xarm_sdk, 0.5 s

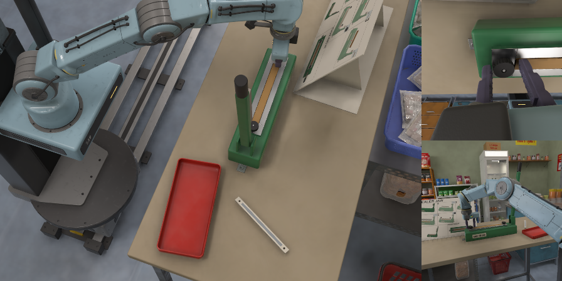R 657 324 90, 0 0 -100, 19 -98 0, 37. Base. Camera 823 -599 1329, -18 42 -89, 94 34 -3
arm.set_servo_cartesian([657.2, 323.9, 89.8, 179.9, -0.3, 11.2])
arm.set_gripper_position(439)
base.move(0.0, 0.0, 0.0)

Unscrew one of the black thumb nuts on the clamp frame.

arm.set_servo_cartesian([674.7, 317.2, 89.9, 180.4, -0.2, -52.0])
base.move(0.0, 0.1, 0.0)
